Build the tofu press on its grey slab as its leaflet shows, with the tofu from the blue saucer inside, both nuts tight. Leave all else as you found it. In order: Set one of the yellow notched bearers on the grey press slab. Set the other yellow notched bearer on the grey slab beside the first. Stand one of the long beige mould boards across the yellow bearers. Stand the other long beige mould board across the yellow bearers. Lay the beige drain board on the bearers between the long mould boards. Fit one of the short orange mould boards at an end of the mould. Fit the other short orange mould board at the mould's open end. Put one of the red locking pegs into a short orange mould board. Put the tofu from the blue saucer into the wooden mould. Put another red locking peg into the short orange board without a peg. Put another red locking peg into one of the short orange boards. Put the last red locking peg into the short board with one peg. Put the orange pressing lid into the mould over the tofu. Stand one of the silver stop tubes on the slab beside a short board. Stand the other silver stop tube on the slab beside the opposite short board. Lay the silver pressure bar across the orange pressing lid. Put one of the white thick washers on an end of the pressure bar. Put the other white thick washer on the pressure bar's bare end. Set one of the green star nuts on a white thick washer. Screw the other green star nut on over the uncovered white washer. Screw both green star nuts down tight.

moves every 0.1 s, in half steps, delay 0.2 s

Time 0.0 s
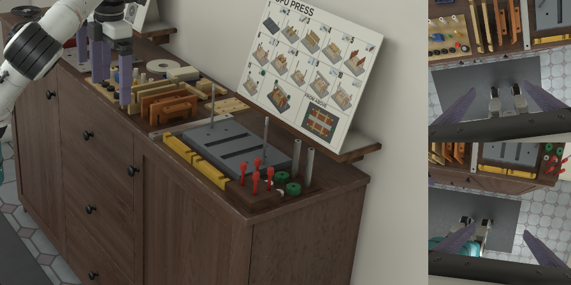C528 R450668622500600500555500417128e424619553 L429687701500600500555500417128e363629737

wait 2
R501500498500502500500
R502498493502504499500
R504498486504506501500
R505498480504510501500e490508480
R506498478506512500500e485508477
R506498476507514502500e484512471
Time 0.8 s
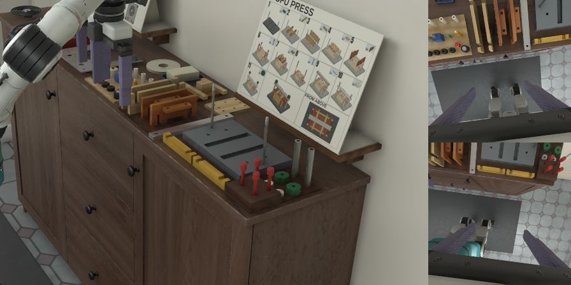C528 R450668620500600502553501415128e424620551 L429687701500600500555500417128e363629737

R506500471509516504500e485518469
R507500467511518503500e486524464
R505502465512518505500e485528461
R505506465512518507500e485532461
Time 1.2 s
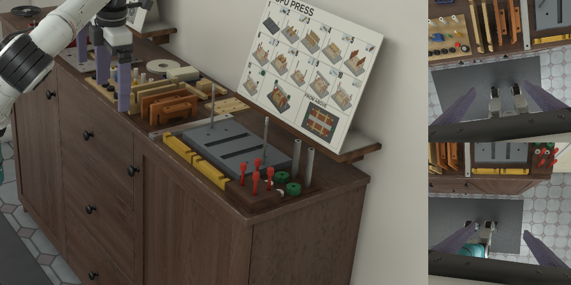C528 R451668615499600508543507410128e420623545 L429687701500600500555500417128e363629737

R503510466514520506500e485536461
R502512468515520508500e487542460
R500514471515518510500e492548463
R498518478516516514500e495552466
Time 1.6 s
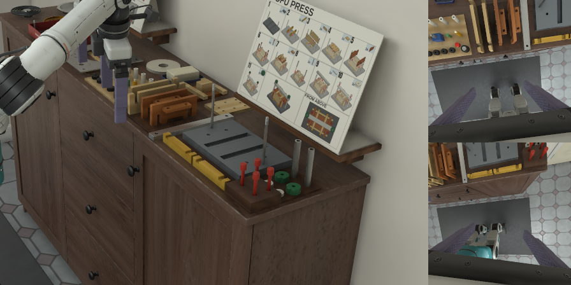C528 R453669607496598518529519406128e417630536 L429687701500600500555500417128e363629737

R496522485519514515500e498556469
R495526491519512515500e501560473
R494526500517510516500
R490526509517506516500
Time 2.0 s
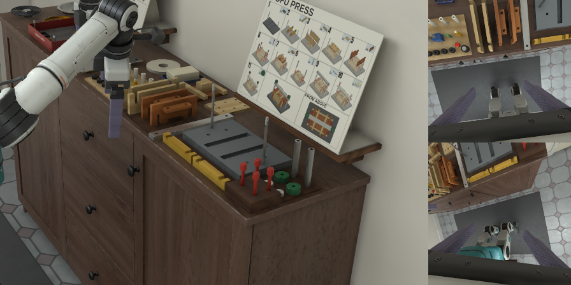C528 R452673602490594533515534407128e416642528 L429687701500600500555500417128e363629737

R490526515515502517500e520564490
R493524519514498515500e527560499
R494522522511494511500e530558504
R495520526508490508500e536552511
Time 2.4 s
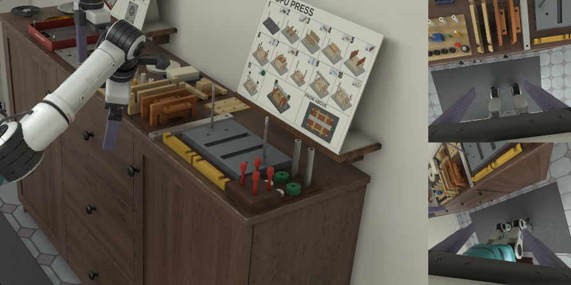C528 R450678604480587546505548412128e419657525 L429687701500600500555500417128e363629737

R496518530507486504500e540542518
R495516535504484501500
R494512537502484499500e544532529
R492508540502482499500e545518533 Le499496498
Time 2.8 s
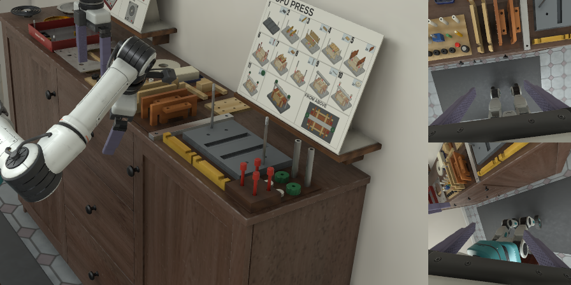C528 R449683609471581551508555417128e426667527 L429687701500600500555500417128e363629737

R493506541499480498500e544508538
R492502544496480493500e547498541 Le499496498
R491502542493482491500e540488541 Le499498496
R489500536491482490500e536482540 Le501508502
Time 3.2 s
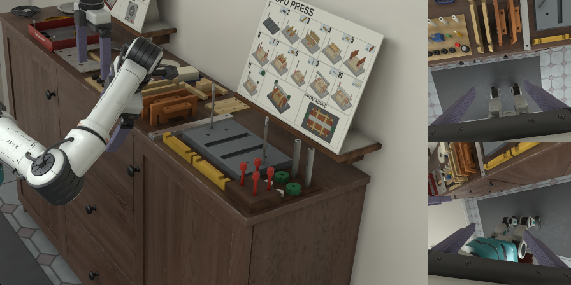C528 R448685617465581547519556419128e436672534 L429687701500600500555500417128e363628737

R490498532490482488500e532474539
R492496531488484487500e530470539
R495496526486486487500e525464539
R496494522486488485500e518456534
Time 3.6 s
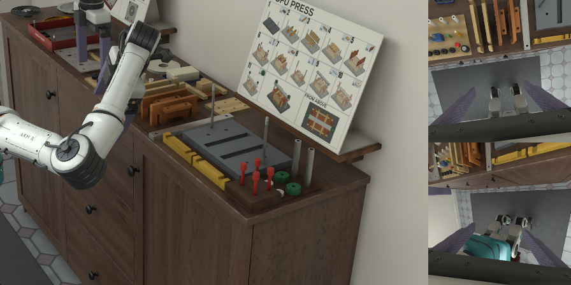C528 R446685626466587537535548419128e444668543 L429687701500600500555500417128e363629737

R499494517487490483500e513458532
R499494513487492483500e508456527
R500494508485494483500e503454524
R504492505485496483500e500454523
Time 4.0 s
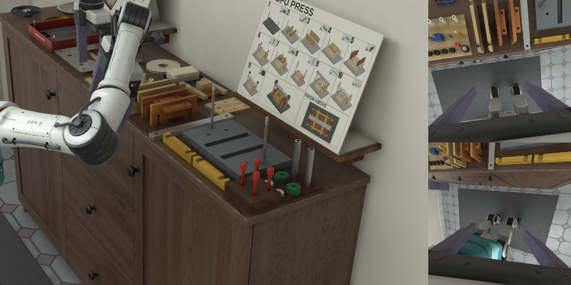C528 R445684631473593524547534419128e449659552 L429687701500600500555500417128e363629737

R505490505487496483500e498458521
R507490502487498485500e495458518
R506492498488498487500e494464514
R508490498490500486500e491466513
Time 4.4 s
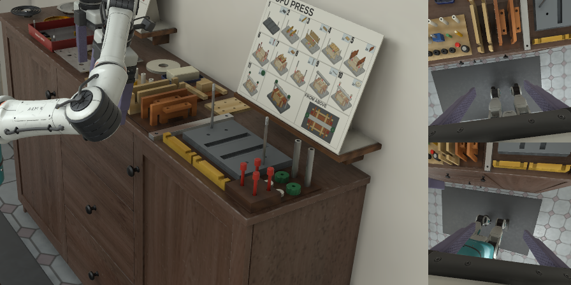C528 R445682632485598512554519418128e449649557 L429687701500600500555500417128e363629737

R507492496490500488500e490470509
R505492496493500490500e492474508
R505494496493500491500e493480506
R503496497495502495500
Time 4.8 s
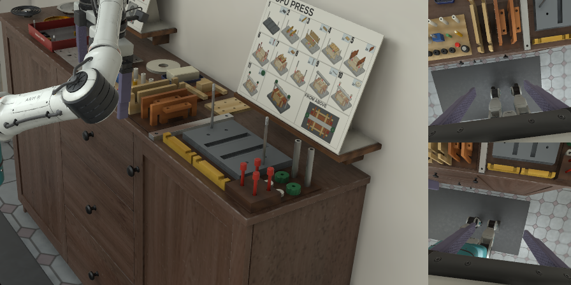C528 R447680632495600504555506417128e447642560 L429687701500600500555500417128e363629737

R504496499497502497500
hold
hold
hold
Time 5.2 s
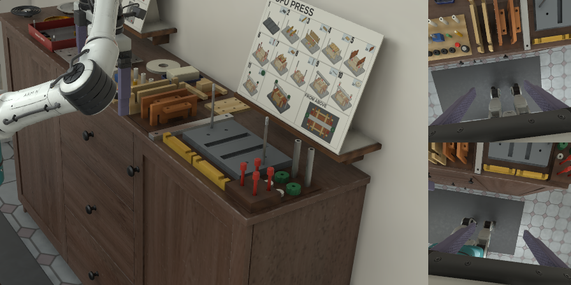C528 R448679631499600500555500416128e446639561 L429687701500600500555500417128e363629737

B500500497
B500500488
B500500475
R499500498 L501500498 B500500462
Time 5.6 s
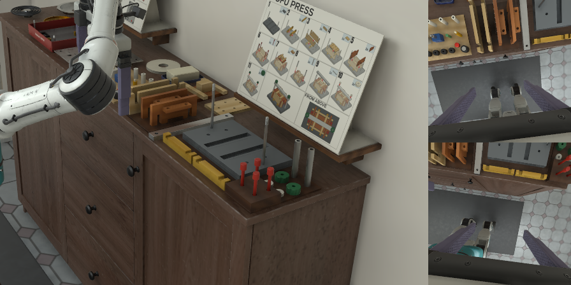C528 R448679631500600500554500416128e446639561 L429687701500600500555500416128e363629737

B500500452
R499500498 B500500443
L499500498 B500500435
R499500498 B500500429
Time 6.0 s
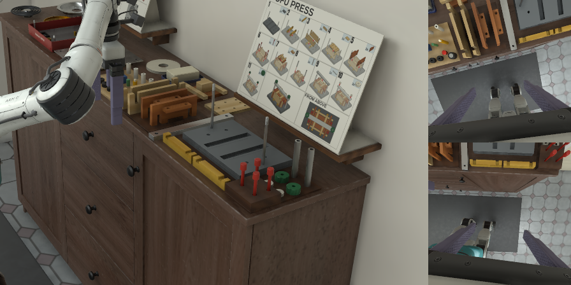C528 R446679617500600500543500410128e438639550 L437687689500600500544500410128e374629734

B500500425
B500500424
B500500425
B500500427
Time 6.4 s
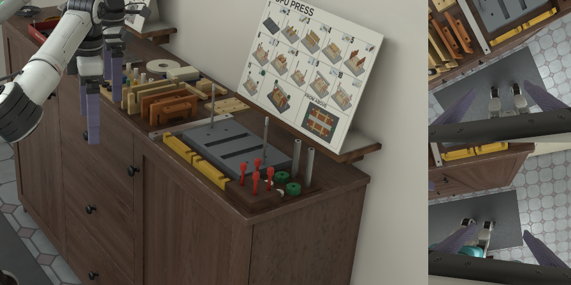C528 R440679594500600500523500403128e417639531 L446687667500600500523500403128e394629724

B500500432
B500500439
B500500448
B500500457
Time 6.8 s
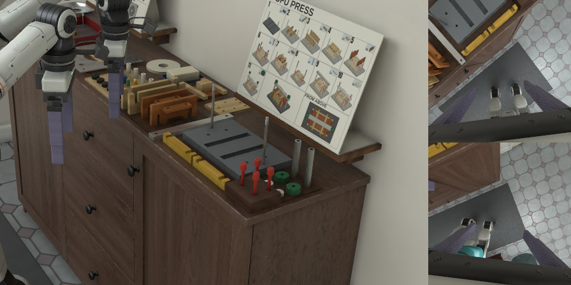C528 R429679574500600501501501400128e393639517 L450687643500600500502500400128e413629710

B500500468
L501500502 B500500481
R502500501 B501500492
L501500504 B508500493
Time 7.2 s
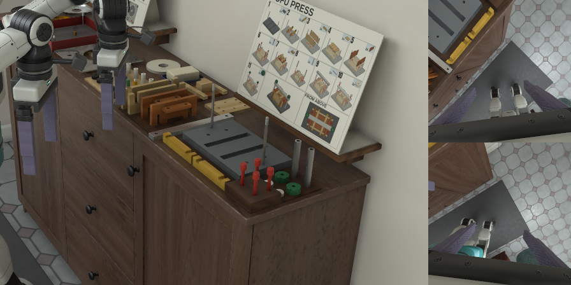C528 R421679564500600501489501401128e376639511 L450687630500600500490500401128e422629700

R502500501 B520500486
B533499475
L505504496 B545498465
R501502498 L503502495 B554498458
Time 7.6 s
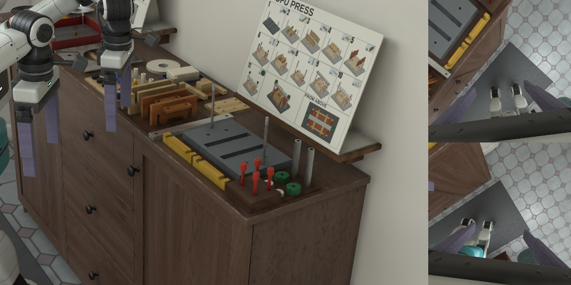C528 R423679561500600500486500401128e376639509 L455687626501600500486500401128e428629697

B559498453
B562497451
B562497452
B558498454
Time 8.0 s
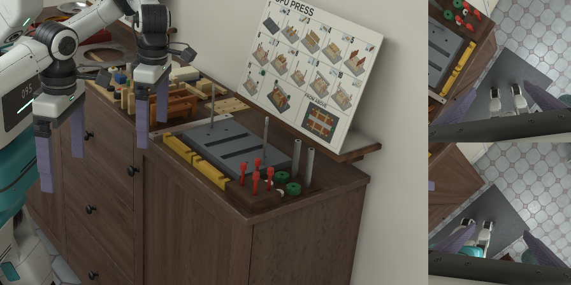C528 R437679546500600500473500404128e382639502 L477687607500600500474500404128e457629682

B552498459
B543498466
B532499474
B520500484
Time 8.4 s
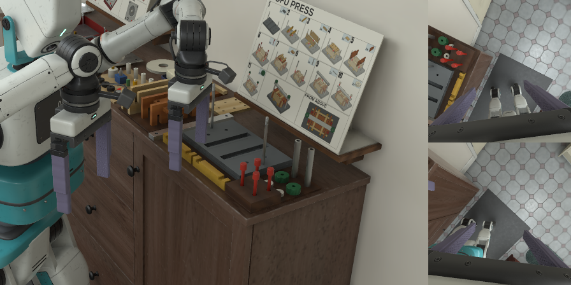C528 R449679530500600500460500408128e389639493 L497687584500600500461500408128e487629661

L497498505
R499498504 B501500505
R499498502 B501500515
B503500525
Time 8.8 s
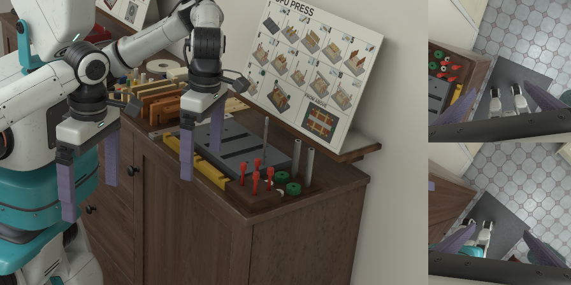C528 R452679524500600501457500410128e391639489 L502688577500600500457500410128e498629652

B505500534
R502500501 L502500501 B507500543
B508500551
B508500558
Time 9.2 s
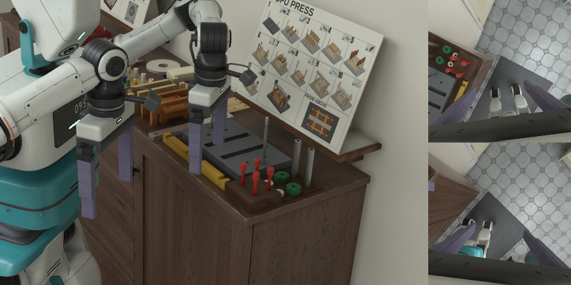C528 R461679529500600500465500406128e401639489 L506687586500600500465500406128e496629658

L501500502 B509501565
R501500502 B510501570
B511501574
R501500502500498500500 B511501578
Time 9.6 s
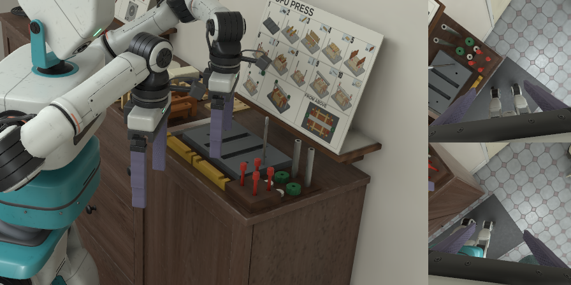C528 R480679540500600500483500402128e427639490 L514687605500600500483500401128e492629674

R500500500 B511501580
B511501580
B511501579
B510500578
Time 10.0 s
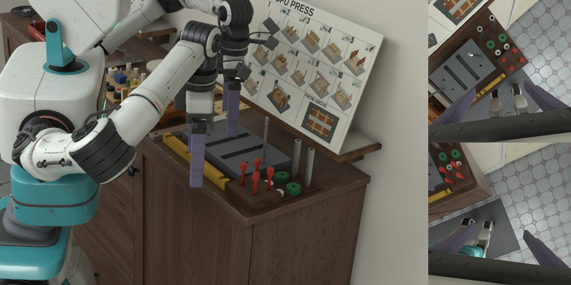C528 R501679561499600500507500400128e461639499 L518687631500600500507500400128e481629692

B510500575
B510501571
B509501565
R500500500 B508501559
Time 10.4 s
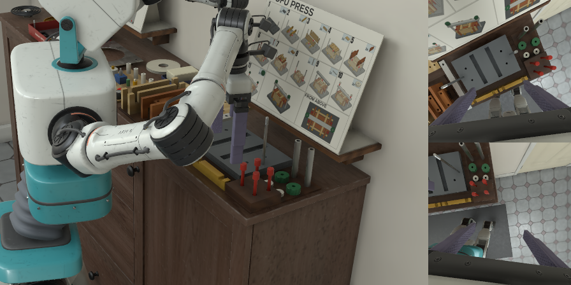C528 R516679584499600500530500405128e492639515 L516687657500600500530500405128e465629708

B507500552
L499500498 B506500544
R499500498 B505500535
B503500525
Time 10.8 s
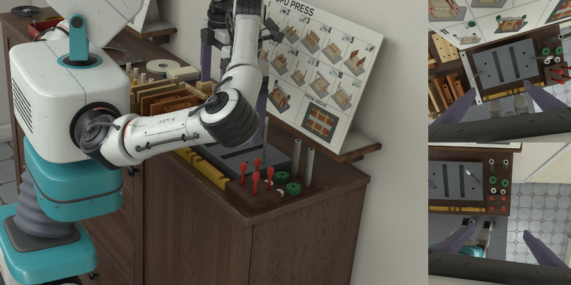C528 R523679604499600500546500411128e513639533 L511687675500600500546500411128e451629717

B502500515
R499500496 L501500498 B501500506
L501500498
hold
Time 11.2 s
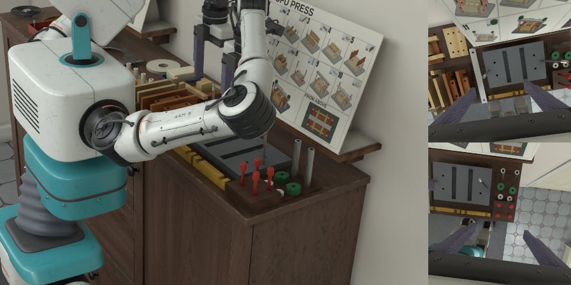C528 R525679611500600500552500415128e521639541 L508687682500600500552500414128e445629721

R500500500499502498500
hold
R501500502500500500500
hold
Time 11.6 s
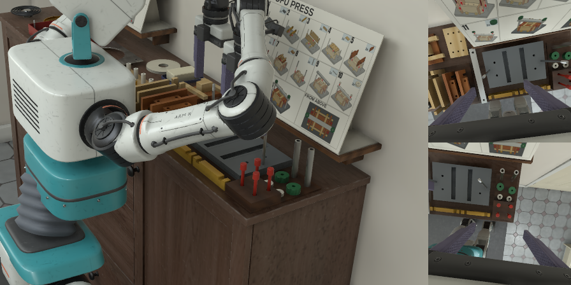C528 R525679611500600500551500414128e521639541 L509687682500600500552500414128e445629720

R500500500
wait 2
B503500496
B511500485
B518500475
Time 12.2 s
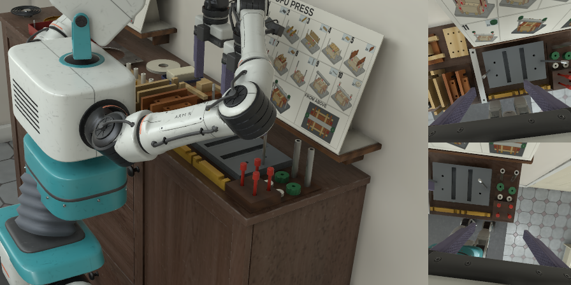C528 R525679611500600500552500414128e521639541 L509687682500600500552500414128e445629720

B517500477
hold
hold
hold
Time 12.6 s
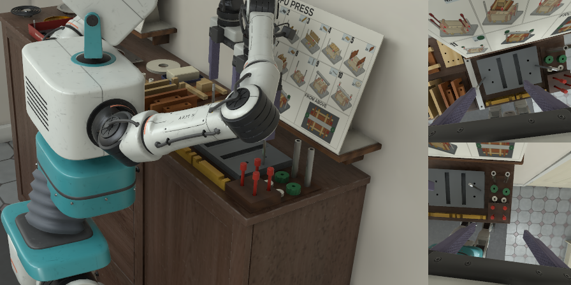C528 R531679608500600500546500411128e521639539 L519688680500600500546500411128e456629722

hold
hold
hold
hold
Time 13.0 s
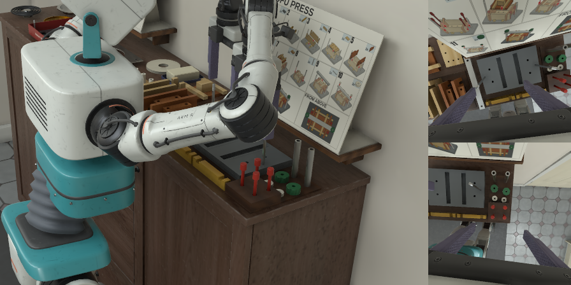C528 R530679608500600500546500411128e521639538 L518687680500600500547500412128e456629722

R493506510500514500500 L486500516
R484518525500528500460 L470502535500498500460
R466532551500540500460 L447502563500496500460
R452546572500552500460e509472547 L428504585500494500460
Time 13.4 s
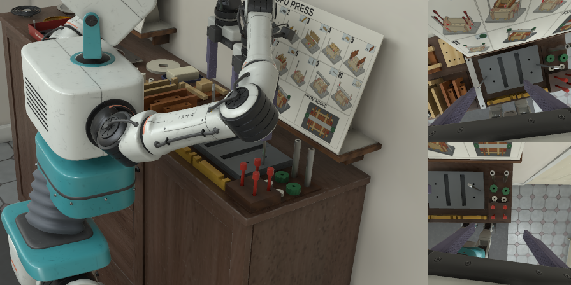C528 R529680609500600500540500408128e522638539 L516687682500600500547500412128e455629723

R445552584500556500460e509466562 L419506595
R443554587500554500460e508466573 L417510598501496502500e405518568
R443556587502552501460e506468581 L417514596501496504460e405526562
R443556587502552501460e504470588 L417518596501496502460e404536556
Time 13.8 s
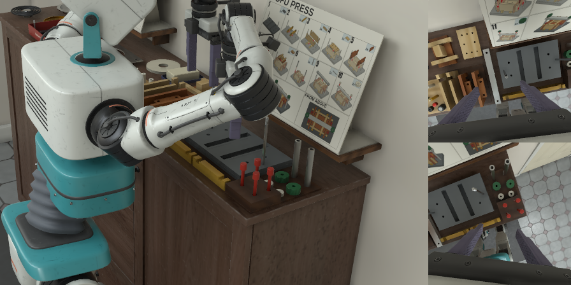C528 R518690625500600499503499400088e523633549 L500689700501600500550499413098e439631738

R441556587502552499463e498472596 L419526595501496502460e404544550
R442554589502552499500e491476602 L420534593501496502460e406552541
R442554589502554501500e484480604 L426548585501496502460e412558533
R443556587502554501500 L436560574501496502480e424560523
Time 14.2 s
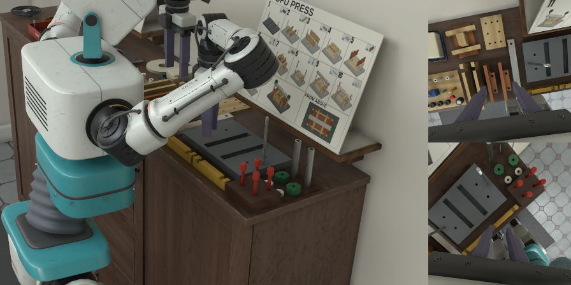C528 R505703643501600499464499407035e524626569 L482694720501600499552499415058e417639751

R445554586502556499500 L458560549e449542512
R448550581504556499500 L480548524502498501500e477528506
R462536558504546499500 L494526508e497514503
R479522535502534501500 Le500502500
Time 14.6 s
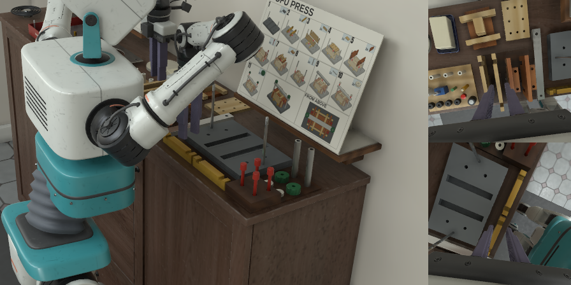C528 R493714662500600498429499429035e518622593 L470706734501600499554499416028e400651756

R491508519502518501500
hold
hold
R500500500502500499500
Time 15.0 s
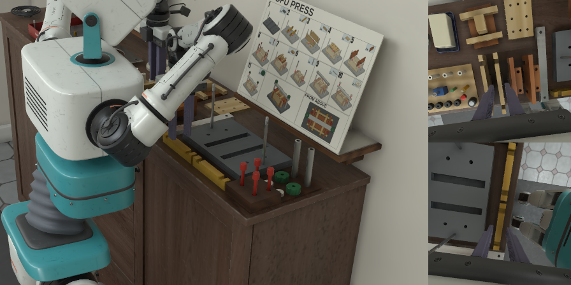C528 R488719669500600499416499445035e513622604 L470708734500600500555500416028e399652756

hold
hold
R500514500
R500530500
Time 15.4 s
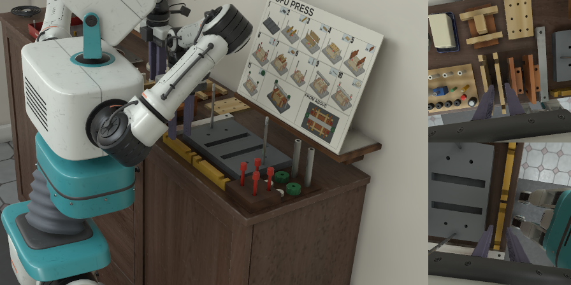C528 R488719669500600500416500446035e513622604 L470708734500600500555500416028e399652756

R499536498
R500532500
R500520500
hold
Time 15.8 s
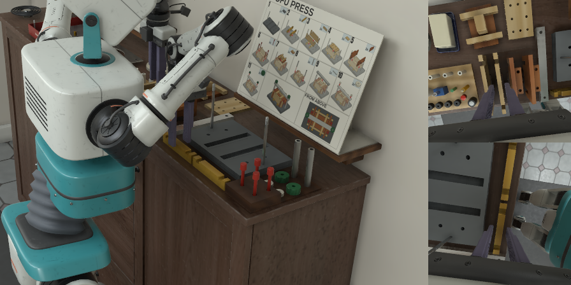C528 R488725669500600500416500445035e513624606 L470708734500600500555500416028e399652756

hold
R500500500500500500465
hold
hold
hold
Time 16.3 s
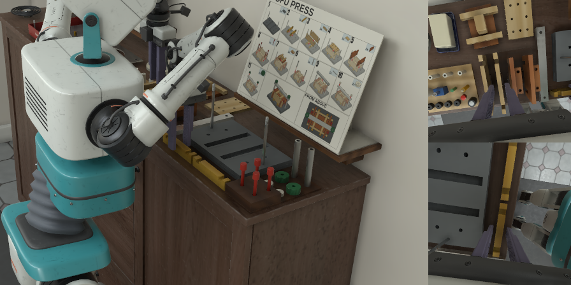C528 R488726669500600500416500445035e514625607 L470708734500600500555500416028e399652756

hold
hold
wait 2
R500464500
R504432501500494500500
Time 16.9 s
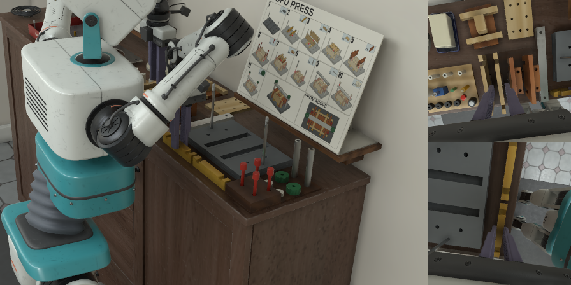C528 R488726669500600500416500445017e514625607 L470708734500600500555500416028e399652756

R525434508500460500500
R547458514500424500500e529522486
R566482519500408500500
R574500521500406500500
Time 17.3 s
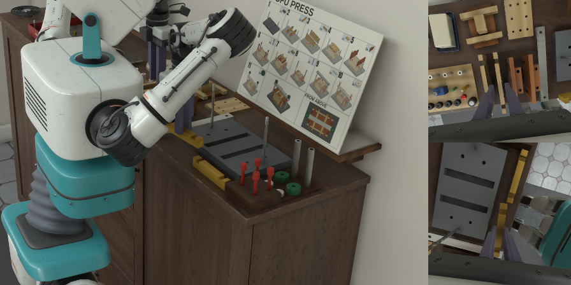C528 R492715670500600500429500429017e515623603 L470708734500600500555500416028e399652756

R579512522499404498500
R579516522499404498500e528548505
R574518521499406498500e522544506
R566518519501410498500e519542507
